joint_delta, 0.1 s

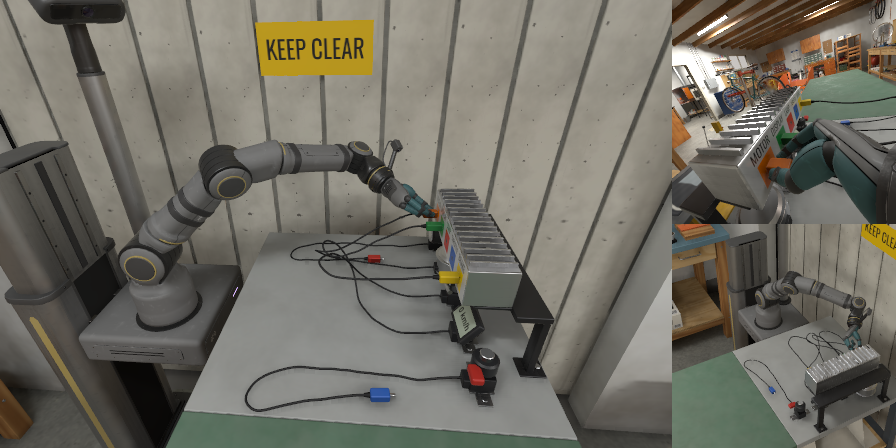R joints -4 40 36 68 89 -77 -11, 668 99 166, 87 -4 -48, -5 -100 0, 4, tips 11 28 103, 13 52 105, 6 38 52. Torso joints 454. Base. Camera 527 -606 536, -8 86 -50, 100 8 -2

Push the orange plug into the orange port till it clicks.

R498505499492500500496496t500499500i500501500m500500500 B500500500
